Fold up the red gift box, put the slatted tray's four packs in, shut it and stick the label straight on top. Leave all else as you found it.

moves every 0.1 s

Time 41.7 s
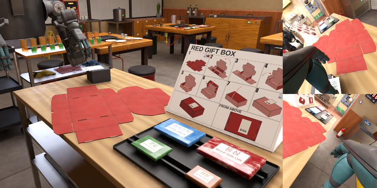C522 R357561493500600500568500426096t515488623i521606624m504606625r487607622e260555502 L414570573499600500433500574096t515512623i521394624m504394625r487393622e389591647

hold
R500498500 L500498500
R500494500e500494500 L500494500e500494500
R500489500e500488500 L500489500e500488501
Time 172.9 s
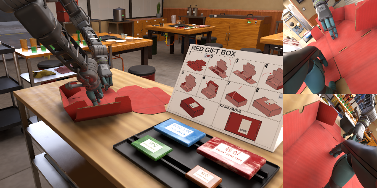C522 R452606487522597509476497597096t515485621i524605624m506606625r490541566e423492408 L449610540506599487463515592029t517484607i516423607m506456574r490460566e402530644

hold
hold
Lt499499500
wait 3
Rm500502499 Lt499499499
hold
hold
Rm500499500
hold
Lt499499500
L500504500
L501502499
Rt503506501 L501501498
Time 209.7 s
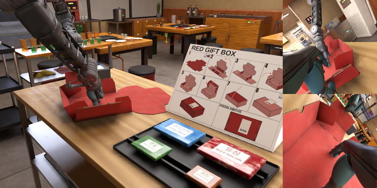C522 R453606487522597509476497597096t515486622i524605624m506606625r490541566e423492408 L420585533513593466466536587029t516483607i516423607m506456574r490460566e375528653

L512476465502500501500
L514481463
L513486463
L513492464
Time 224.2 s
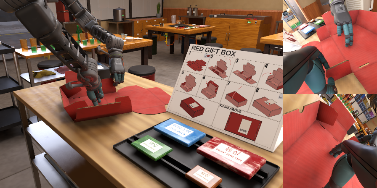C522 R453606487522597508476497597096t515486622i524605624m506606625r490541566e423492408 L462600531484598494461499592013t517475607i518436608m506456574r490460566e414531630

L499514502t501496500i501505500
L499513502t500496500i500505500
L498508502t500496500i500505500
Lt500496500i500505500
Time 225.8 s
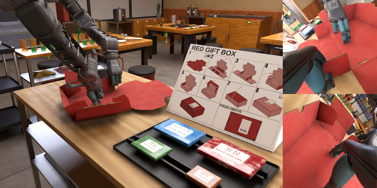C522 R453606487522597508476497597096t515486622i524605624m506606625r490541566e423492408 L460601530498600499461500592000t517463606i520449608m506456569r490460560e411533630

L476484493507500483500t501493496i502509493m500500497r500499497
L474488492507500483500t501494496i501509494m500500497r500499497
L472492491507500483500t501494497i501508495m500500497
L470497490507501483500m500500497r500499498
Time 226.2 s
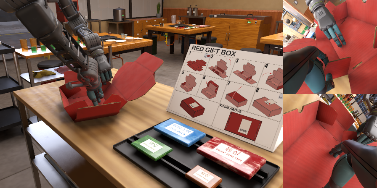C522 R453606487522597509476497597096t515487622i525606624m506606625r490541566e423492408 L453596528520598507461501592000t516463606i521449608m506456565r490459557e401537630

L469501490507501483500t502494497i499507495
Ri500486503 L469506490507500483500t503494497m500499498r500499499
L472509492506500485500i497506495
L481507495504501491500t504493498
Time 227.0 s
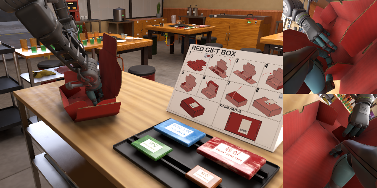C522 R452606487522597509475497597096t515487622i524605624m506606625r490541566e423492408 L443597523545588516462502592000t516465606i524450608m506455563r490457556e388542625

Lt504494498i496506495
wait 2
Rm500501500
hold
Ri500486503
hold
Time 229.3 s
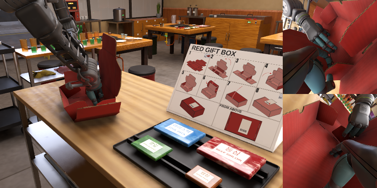C522 R452606487522597509475497597096t515487622i524606624m506607625r490541566e423492408 L443597523546587517462503592000t517465606i523450607m506455563r490457556e388542625

L497505501t505480489i500516487
Li502515489
Rm500499500 Li503515489
Lt506480488m500500499r500500499
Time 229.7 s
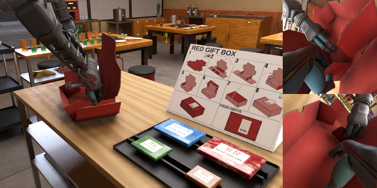C522 R452606487522597509475497597096t515487622i524606624m506607625r490541566e423492408 L442598523548586517462502592000t517464606i520450607m506455563r490457557e387542624

hold
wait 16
Ri502486504
hold
hold
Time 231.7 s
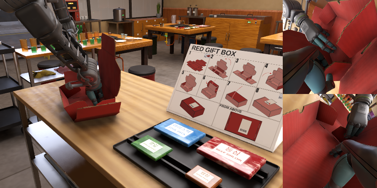C522 R452606487522597508476497597096t515487622i524606624m506606625r490541566e423492408 L442598523548586517462502592000t517464606i520450607m506455563r490457556e387542624

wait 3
L498506503
Ri501486503 L499508503
L499508504
hold
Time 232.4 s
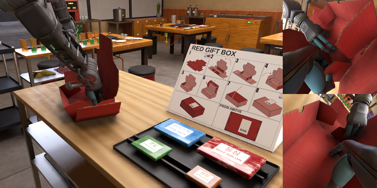C522 R452606487522597508476497597096t515487622i524606624m506606625r490541566e423492408 L442598522548586517462503592000t517464606i520450607m506455563r490457556e387542624

hold
hold
hold
L500507505
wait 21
R499503498t504510503i501481505m500495500
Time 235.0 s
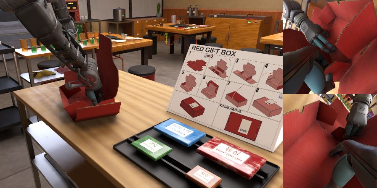C522 R452606487522597508476497597096t515487622i524606624m506606625r490541566e423492408 L442598522548586517462503592000t517464606i520450607m506455563r490457556e387542624

R498491497t504511503
R496474494499498502500i501482504
R495460490499497505500t499500501i500496501
R492454487499496507500t497496500i499510498
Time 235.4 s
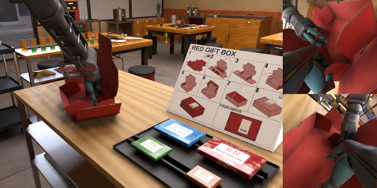C522 R451596484519598508474498596083t518496625i525587629m506601625r490541566e428480406 L442598523548586517462503592000t517464606i520450607m506455563r490457556e387542624

R491455485499496508500i499513497
R495461478500495508500i499510497
R501469472502496507500i500505498e508455505
R507476464503497507500e494468501
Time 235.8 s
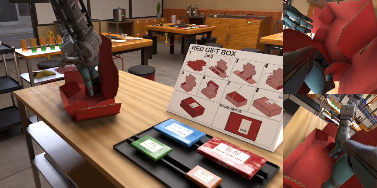C522 R448579474507599509467493594093t515493624i524600625m506601625r490541566e437456407 L442598523548586517462503592000t517464606i520450607m506455563r490457556e387542624

R513483457504497507500e487481498
R516488452505497507500e487492497
R517491451505497507500e490498497
R517493451505497506500e496504498
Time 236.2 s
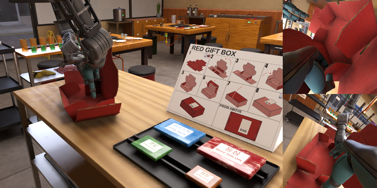C522 R455573454496599516464484592094t515493624i524601625m506601625r490541566e432451406 L442598523548586517462503592000t517464606i520450607m506455563r490457556e387542624

R518496452505498505500e501508499 Lt507480489
R519500452504499504500e501516498
R519504452504499503500e501521498
R519507453504499502500
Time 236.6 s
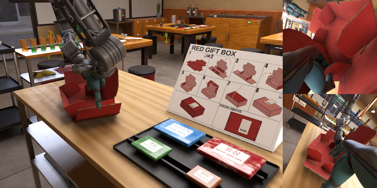C522 R462573433491597523463475590094t515493624i524601625m506601625r490541566e432457406 L442598523548586517462503592000t517464606i520450607m506455563r490457556e387542624

R520509453503500502500
R521509453503500502500
R521509453503500502500
R515507466502500501500
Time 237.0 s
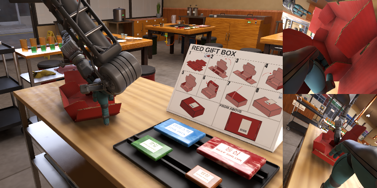C522 R470576416489595528464470588094t515493624i524601625m506601625r490541566e434473406 L442598523548586517462503592000t517464606i520450607m506455563r490457556e387542624

R506504485
hold
R501501501
hold
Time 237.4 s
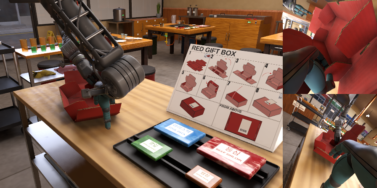C522 R472577412488595529464469588094t515493624i524601625m506601625r490541566e434478407 L442598523548586517462503592000t517464606i520450607m506455563r490457556e387542624

hold
Re497504499
hold
hold
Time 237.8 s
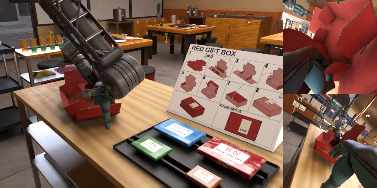C522 R472577412488595528464469588094t515493624i524601625m506601625r490541566e433478407 L442598523548586517462503592000t517464606i520450607m506455563r490457556e387542624

Re495505499
R501500501
Re493508499
Re492510499
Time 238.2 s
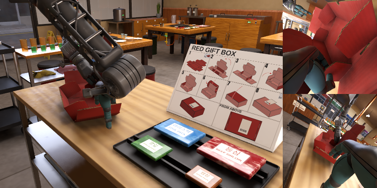C522 R472577412488595528464469588094t515493624i524601625m506601625r490541566e431480407 L442598523548586517462503592000t517464606i520450607m506455563r490457556e387542624

R499501501
Re492510499
R501500501e489514501 Le503499501
Re488516501
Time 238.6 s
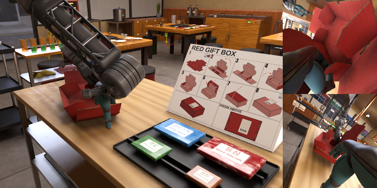C522 R472577412488595528464469588094t515493624i524601625m506601625r490541566e427485407 L442598523548586517462503592000t517464606i520450607m506455563r490457556e387542624

Re489516502
Re488518503
Re489520504
Re490521505
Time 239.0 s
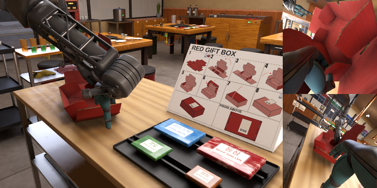C522 R472577412489595528464469588094t515493624i524601625m506601625r490541566e422492408 L442598523548586517462503593000t517464606i520450607m506455563r490457556e388542624

Re491521506
R497508506e491521507
R491523513 L502506504500499502500
R486532520501500500500 L502506505
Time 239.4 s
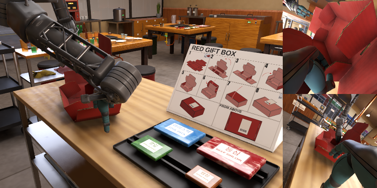C522 R470581414488595528464470588094t515493624i524601625m506601625r490541566e418500411 L442598522547587517462503592000t517464606i520450607m506455563r490457556e388542624

R484531524502500501500
R484523527503500501500 L502506504501500501500
R482512531505501502500
R480503533507503502500
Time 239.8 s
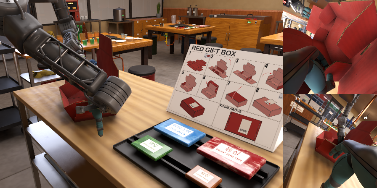C522 R462591427487593534466463587093t515493624i524601625m506601625r490541566e413506413 L442598523545588517462502592000t518464606i520450607m506455563r490457556e388542624

R478496532508507502500e472497498
R477492529506512502500e463494498 L501506504
R477491525503515501500e453496503
R478492522500517500500e448497508
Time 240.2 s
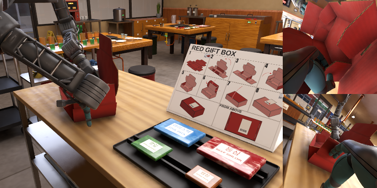C522 R454588438490591541480458588093t515493624i524601625m506601625r490541566e397505413 L442598522545588517462502592000t518464606i520450607m506455563r490457556e388542625

R479491520499518500500e447497512
R481492517499519500500i500501500e448501519
R484495515499519500500i500502500e451506526
R486497513499518500500e455508531
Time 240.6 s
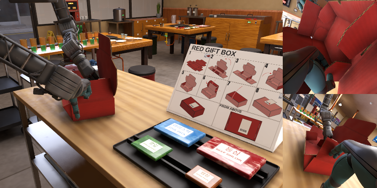C522 R446585445503592540508460591093t515493624i524600626m506601625r490541566e375505421 L442598523545588517462502592000t518464606i520450607m506455563r490457556e388542625

R487498512499518500500i500502500e459509534
R488499512499518500500i500502499e462506534
R488499512499518500500
R488498512499518500500i501502499
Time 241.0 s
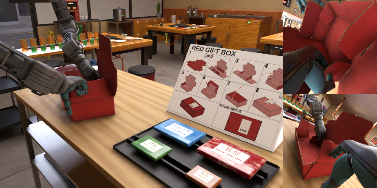C522 R441584449513592536532462587092t515493624i523598627m506601625r490541566e359507435 L442598522545588517462502592000t518464606i520450607m506455563r490457556e388542624

R487499513499518500500i501505498
R488500516500518499500i501507497
R488501519501518499500i501508497
R489501522501518499500i502508496
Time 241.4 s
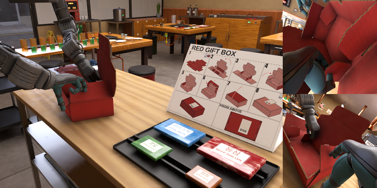C522 R436583456522592531554462575093t515493624i523600626m506601625r490541566e346504449 L442598522545588517462502592000t518464606i520450607m506455563r490457556e388542624

R489502523501518499500i502508496
R489502523501518499500i502507496
R489502523501518499500i503507496e483496556
R491501518501514499500i503505496e489498549
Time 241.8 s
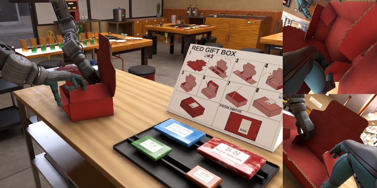C522 R432584464531591526571460557096t515493624i524607623m506601625r490541566e338502469 L442598523545588517462502592000t518464606i520450607m506455563r490457556e388542624

R496501510e496500526
R499501502500501500500i502499500e499500506
Ri501498501
Ri500497502
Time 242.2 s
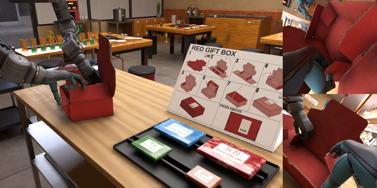C522 R431584465532591525573459555096t515493624i525608622m506601625r490541566e337502476 L442598523545588517462502592000t518464606i520450607m506455563r490457556e388542625

Ri500495503
Ri500493504
R500501501i499493503
Ri499493503
